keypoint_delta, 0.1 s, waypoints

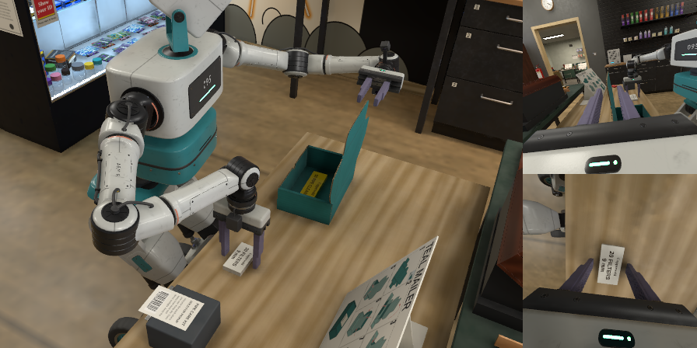R -18 922 891, 0 100 0, 89 0 -46, 78. L 324 668 1262, -41 0 -91, -91 0 41, 36. Base. Camera 939, 2 60 80, 100 -4 0

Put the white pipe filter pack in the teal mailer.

R499503500501500500501499500 L500499500501501499501501500 B500500500
